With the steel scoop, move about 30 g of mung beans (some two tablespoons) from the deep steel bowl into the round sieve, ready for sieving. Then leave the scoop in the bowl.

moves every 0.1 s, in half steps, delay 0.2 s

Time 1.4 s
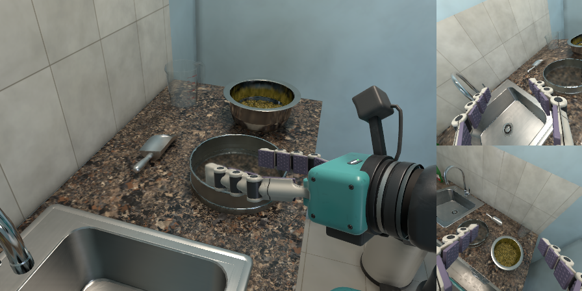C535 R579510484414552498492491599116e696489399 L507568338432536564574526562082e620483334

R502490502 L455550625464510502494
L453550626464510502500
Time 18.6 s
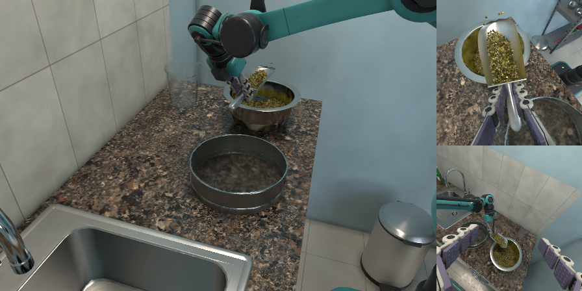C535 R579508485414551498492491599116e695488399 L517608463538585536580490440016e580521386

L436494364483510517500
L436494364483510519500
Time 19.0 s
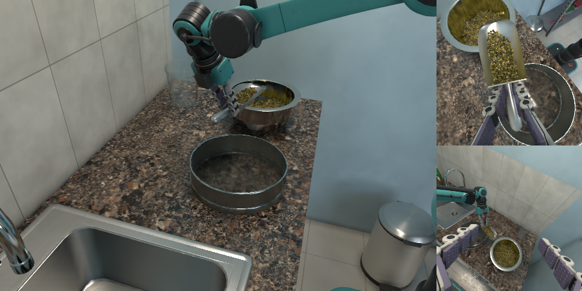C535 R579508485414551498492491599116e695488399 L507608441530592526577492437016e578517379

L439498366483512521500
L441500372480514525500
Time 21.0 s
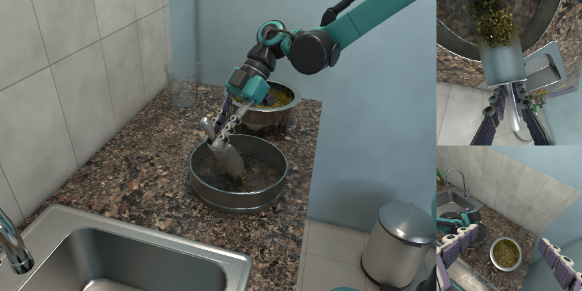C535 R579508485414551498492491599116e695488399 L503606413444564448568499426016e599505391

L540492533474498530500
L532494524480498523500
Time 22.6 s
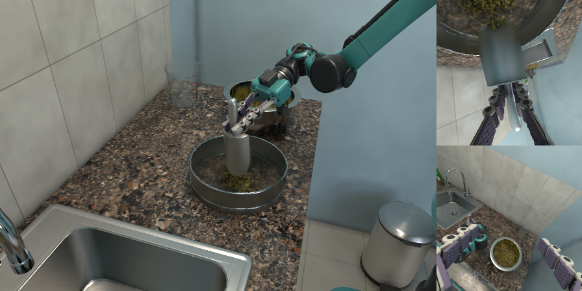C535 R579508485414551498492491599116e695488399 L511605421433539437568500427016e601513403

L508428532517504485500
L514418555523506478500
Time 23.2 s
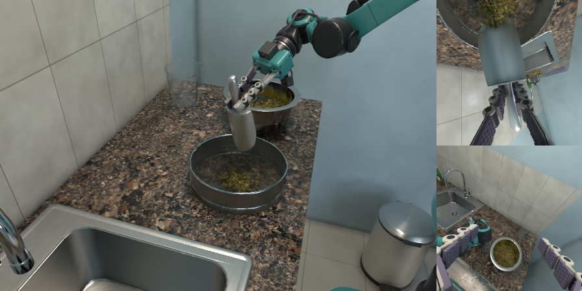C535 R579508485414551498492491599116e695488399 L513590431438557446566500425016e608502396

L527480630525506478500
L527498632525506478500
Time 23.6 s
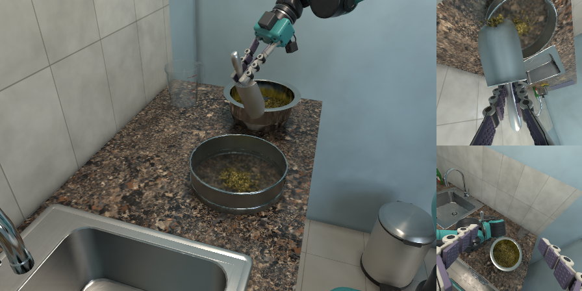C535 R579508485414551498492491599116e695488399 L517585452445571456565502424016e609505399

L527538628527506478500
L524554621529506478500
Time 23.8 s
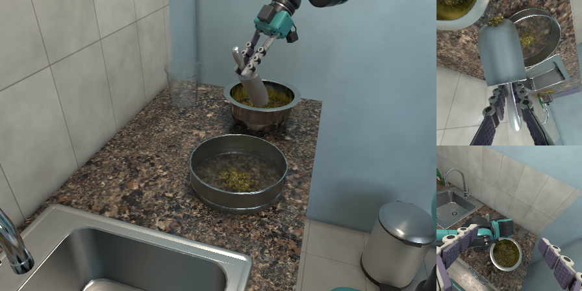C535 R579508485414551498492491599116e695488399 L519586463450577462564503423016e608509403

L524568613529504478500
L520586593527504480500
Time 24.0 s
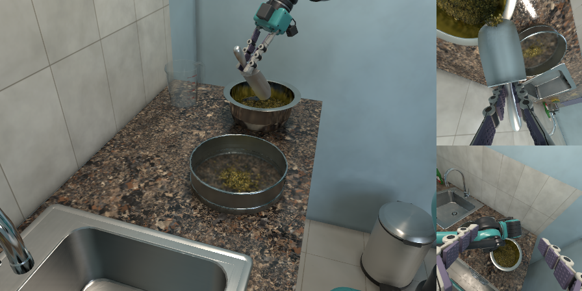C535 R579508485414551498492491599116e695488399 L522589474454583468563505422016e607514408

L517600575523504482500
L512608551515504489500
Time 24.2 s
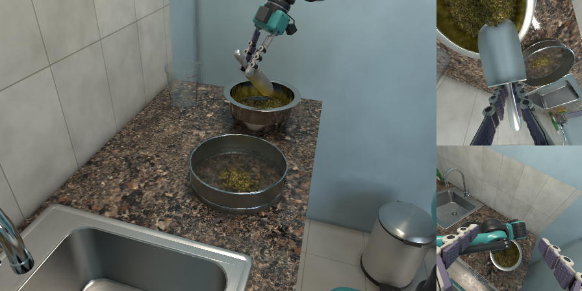C535 R579508485414551498492491599116e695489399 L523595483459588475562507422016e605519411

L510608531510504493500
L509596517
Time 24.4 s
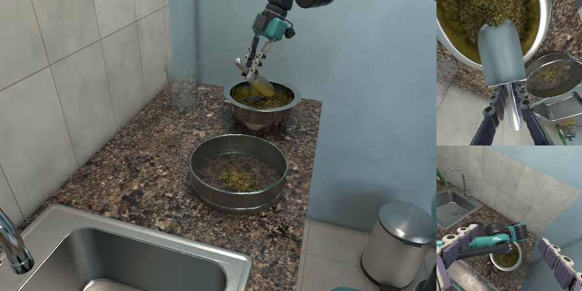C535 R579508485414551498492491599116e696489399 L525604490463591481562509422016e603525414

L509580509
L508562503504500498500
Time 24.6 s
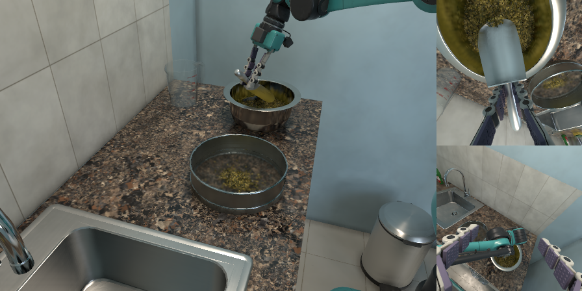C535 R579508485414551498492491599116e696489399 L525613492465592483561509421016e603529415

L506546502506500496500
L504532498508500493500
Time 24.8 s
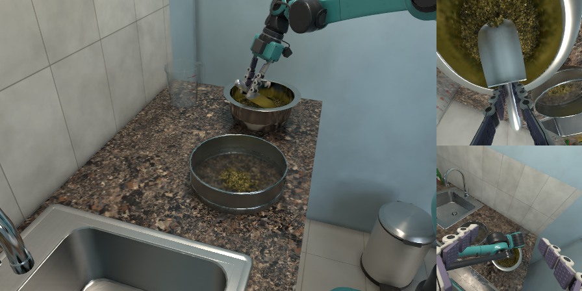C535 R579508485414551498492491599116e696489399 L526620493465592484561510421016e602531417

L502522496507500491500
L500514496505500492500
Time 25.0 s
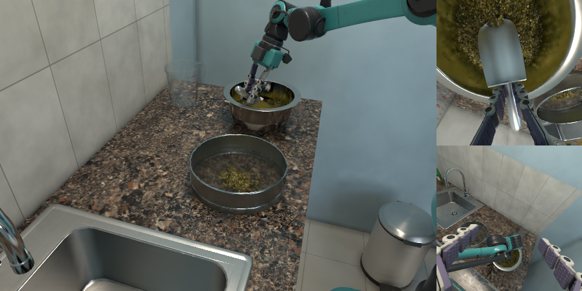C535 R579508485414551498492491599116e696489399 L526624494466593486561510421016e601532417

L500510496506500494500
hold
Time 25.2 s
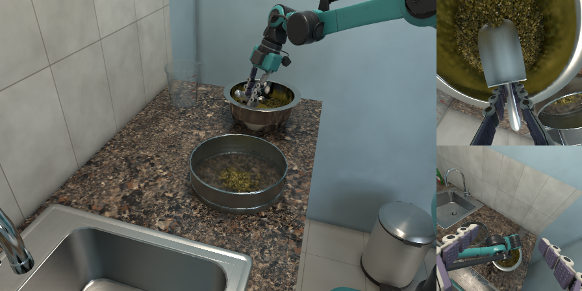C535 R579508485414551498492491599116e696489399 L526626493468594488561510422016e601533416

hold
hold
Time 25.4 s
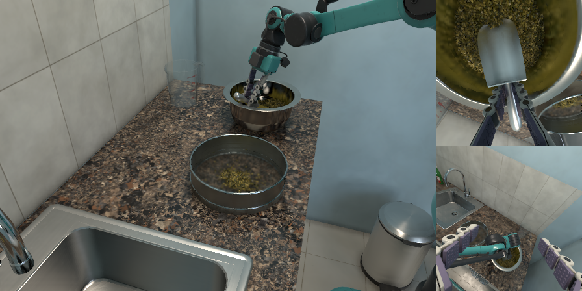C535 R579508485414551498492491599116e695488399 L526627493470595489562510422016e600533416

hold
hold
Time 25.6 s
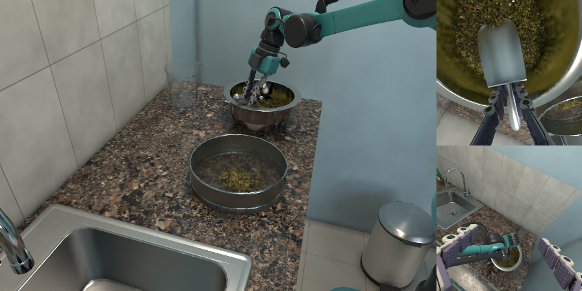C535 R579508485414551498492491599116e695488399 L526627493470595489561510422016e600533416

hold
hold
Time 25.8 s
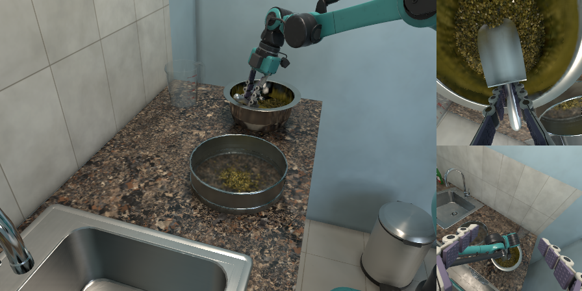C535 R579508485414551498492491599116e695488399 L526627493470595489561510422016e600533416

hold
L500498498500500500518
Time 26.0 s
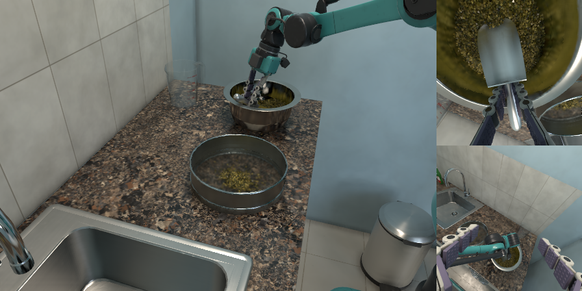C535 R579508485414551498492491599116e695488399 L526627493470595489561510422016e600533416

hold
hold
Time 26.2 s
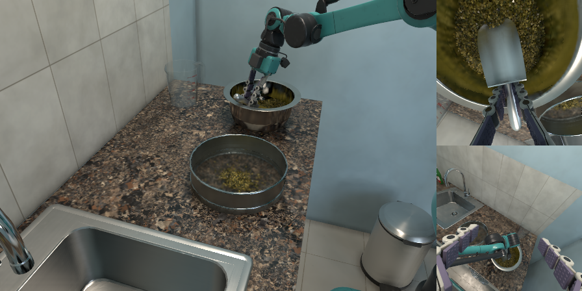C535 R579508485414551498492491599116e695488399 L526627493470595489561510422016e600533416

L502496498
hold
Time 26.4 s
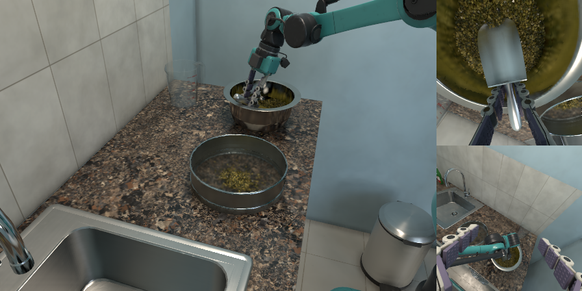C535 R579508485414551498492491599116e695488399 L526627493470595489561510422034e600533416

hold
hold
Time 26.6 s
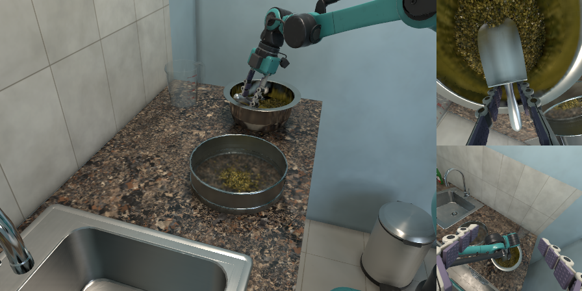C535 R579508485414551498492491599116e695488399 L526627493470595489561510422034e600533416

L504492498
L506484498500500500504
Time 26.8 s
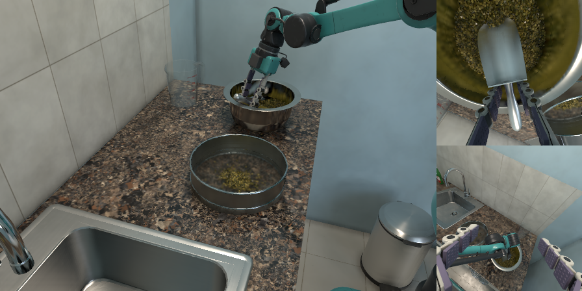C535 R579508485414551498492491599116e695489399 L526627493470595489561510422034e600533416

L510472499
L514458501500500500520
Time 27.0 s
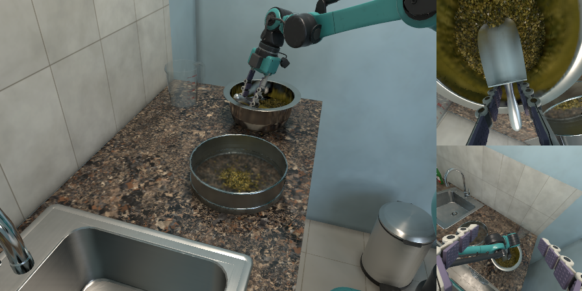C535 R579508485414551498492491599116e695489399 L526627493470595489561510422034e600532416

L518438499
L524420492500500500520
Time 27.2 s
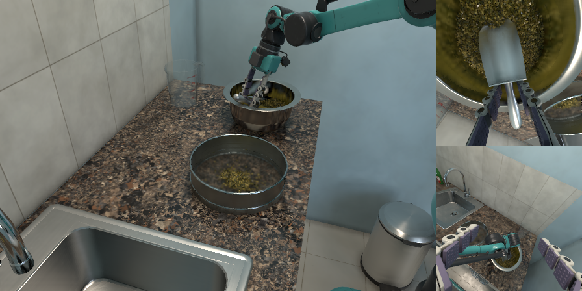C535 R579508485414551498492491599116e695489399 L527625493470595489561510422042e601531416

L527402482
L530390472
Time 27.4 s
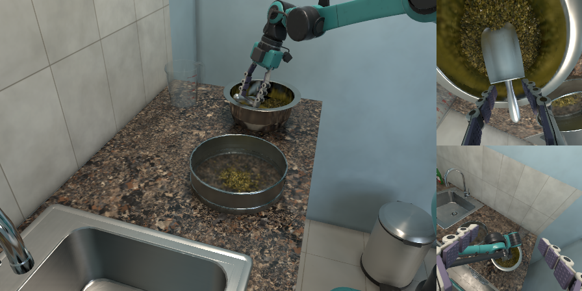C535 R579508485414551498492491599116e695489399 L528620494470595489561510422057e602527415

L530388468
L530394466
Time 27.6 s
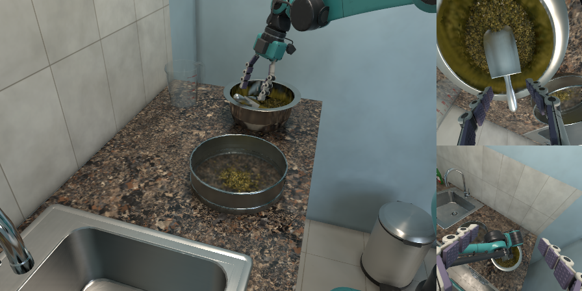C535 R579508485414551498492491599116e695488399 L531610492470595489561510422070e605521412

L524414470
L516436477
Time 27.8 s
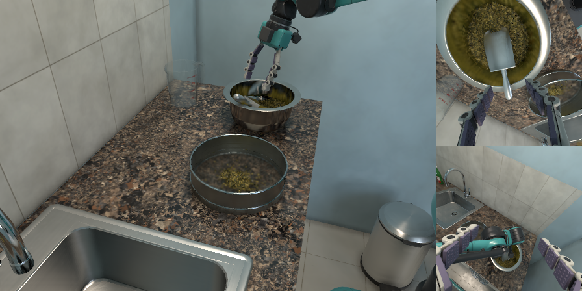C535 R579508485414551498492491599116e695488399 L534601489470595489561510422070e607514408

L509462485
L505480492
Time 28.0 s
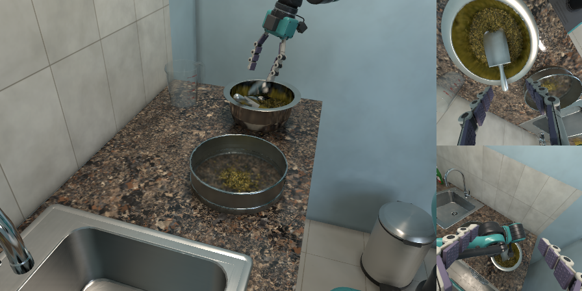C535 R579508485414551498492491599116e695488399 L535596488470595489561510422070e609510406

hold
hold
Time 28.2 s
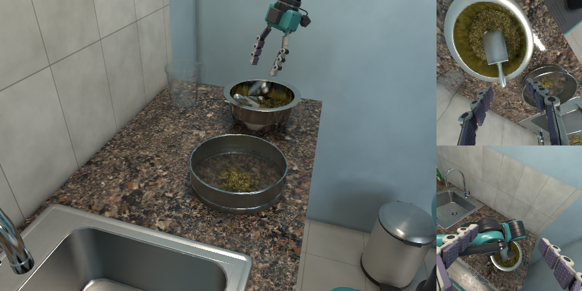C535 R579508485414551498492491599116e695488399 L536593487470595489561510422070e609509405

hold
hold
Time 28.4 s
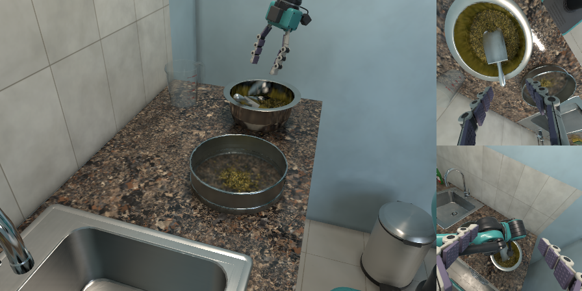C535 R579508485414551498492491599116e695488399 L536593487470595489561510422070e609509405

hold
hold
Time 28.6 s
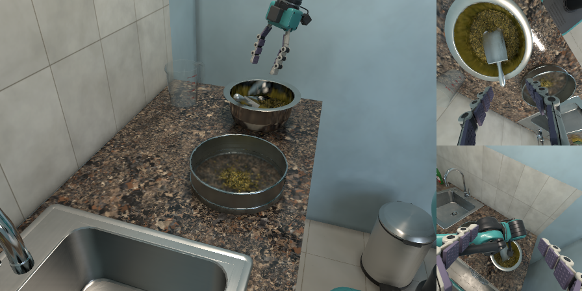C535 R579508485414551498492491599116e695488399 L536593487470595489561510422070e609509405

hold
hold
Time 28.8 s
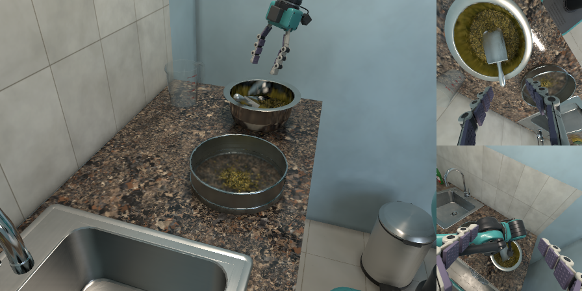C535 R579508485414551498492491599116e695488399 L536593487470595489561510422070e609509405

hold
hold
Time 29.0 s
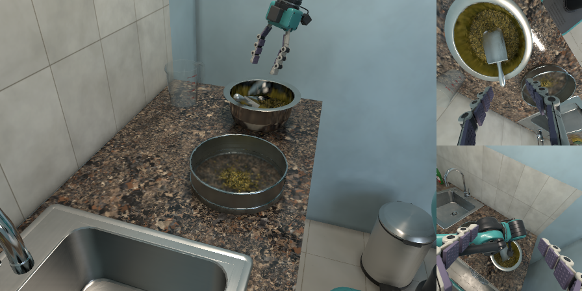C535 R579508485414551498492491599116e695488399 L536593487470595489561510422070e609509405

hold
hold
